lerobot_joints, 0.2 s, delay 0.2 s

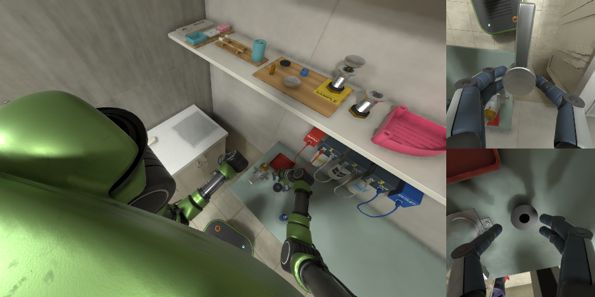R joints -9 10 74 34 -66 114, 538 -100 64, -2 -5 -100, -40 -91 5, 62, tips 0 -40 146, 12 39 147, -12 39 147. L joints -16 -12 120 -38 -104 -100, 381 193 190, -2 -5 -100, 26 96 -6, 41, tips 0 29 145, 12 -30 146, -12 -28 146. Torso joints 825. Base. Camera 92 36 976, 45 28 -85, 52 -85 0
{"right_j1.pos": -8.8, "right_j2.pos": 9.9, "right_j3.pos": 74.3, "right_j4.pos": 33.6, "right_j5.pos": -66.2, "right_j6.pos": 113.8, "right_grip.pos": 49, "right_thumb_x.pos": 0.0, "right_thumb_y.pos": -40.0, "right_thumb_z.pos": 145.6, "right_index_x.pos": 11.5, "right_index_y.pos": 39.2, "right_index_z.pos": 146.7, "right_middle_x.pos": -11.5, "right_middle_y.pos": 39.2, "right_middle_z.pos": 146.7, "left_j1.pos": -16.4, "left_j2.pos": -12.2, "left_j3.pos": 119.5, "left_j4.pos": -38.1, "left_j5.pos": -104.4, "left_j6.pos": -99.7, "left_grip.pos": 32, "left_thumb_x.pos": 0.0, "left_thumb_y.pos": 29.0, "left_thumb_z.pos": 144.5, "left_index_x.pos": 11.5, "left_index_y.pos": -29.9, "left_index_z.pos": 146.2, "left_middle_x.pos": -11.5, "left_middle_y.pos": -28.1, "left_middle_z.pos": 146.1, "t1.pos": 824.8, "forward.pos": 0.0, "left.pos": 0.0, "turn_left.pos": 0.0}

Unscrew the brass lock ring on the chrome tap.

{"right_j1.pos": -13.8, "right_j2.pos": 12.3, "right_j3.pos": 86.5, "right_j4.pos": 29.4, "right_j5.pos": -77.3, "right_j6.pos": 124.8, "right_grip.pos": 50, "right_thumb_x.pos": 0.0, "right_thumb_y.pos": -39.6, "right_thumb_z.pos": 145.1, "right_index_x.pos": 11.5, "right_index_y.pos": 39.8, "right_index_z.pos": 146.7, "right_middle_x.pos": -11.5, "right_middle_y.pos": 38.8, "right_middle_z.pos": 146.8, "left_j1.pos": -16.4, "left_j2.pos": -12.2, "left_j3.pos": 119.5, "left_j4.pos": -38.1, "left_j5.pos": -104.5, "left_j6.pos": -99.8, "left_grip.pos": 21, "left_thumb_x.pos": 0.0, "left_thumb_y.pos": 3.5, "left_thumb_z.pos": 135.7, "left_index_x.pos": 11.5, "left_index_y.pos": -7.1, "left_index_z.pos": 139.3, "left_middle_x.pos": -11.5, "left_middle_y.pos": -7.3, "left_middle_z.pos": 139.8, "t1.pos": 824.8, "forward.pos": 0.0, "left.pos": 0.0, "turn_left.pos": 0.0}
